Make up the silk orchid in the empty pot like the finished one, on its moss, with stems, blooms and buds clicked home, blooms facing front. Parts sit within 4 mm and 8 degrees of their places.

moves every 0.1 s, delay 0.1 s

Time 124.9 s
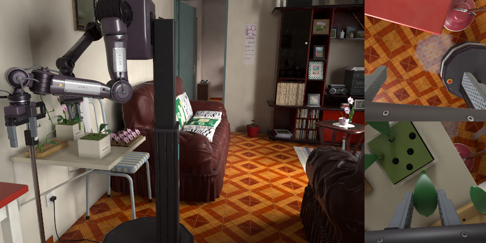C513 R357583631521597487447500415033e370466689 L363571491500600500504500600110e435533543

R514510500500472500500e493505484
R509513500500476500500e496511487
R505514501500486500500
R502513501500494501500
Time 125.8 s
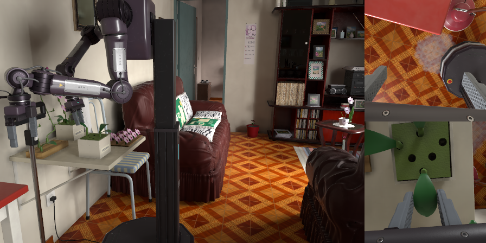C513 R361591631524597495480500402033e368471683 L363571491500600500504500600110e435534543

R501503501
R501504501
R501504501501501501500
R501505501
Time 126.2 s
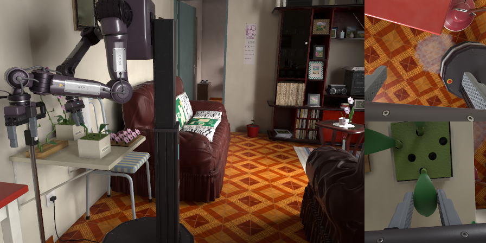C513 R361592631524597495479500402033e368472682 L363571491500600500504500600110e435534543

R501505501
R501504501
R502504500
R501505500
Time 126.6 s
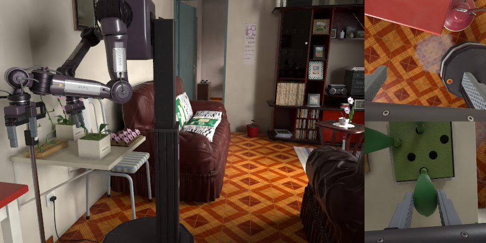C513 R361595631523597496479501402033e368474682 L363571491500600500504500600110e435534543

R501505500
R501504500e502510500
R501504500e504511503
R501505501
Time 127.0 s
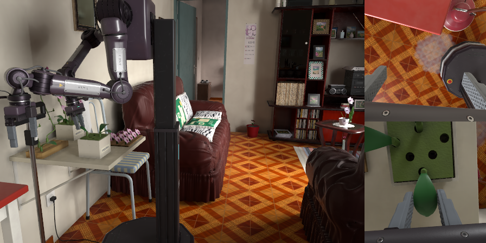C513 R361597631523597496479501402033e369477682 L363571491500600500504500600110e435534543

R501505501
R501503501
hold
hold
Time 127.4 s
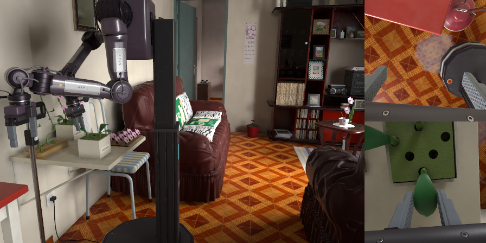C513 R361598631523597495479500402033e369478682 L363571491500600500504500600110e435534543

R501500501500500500516
hold
hold
hold
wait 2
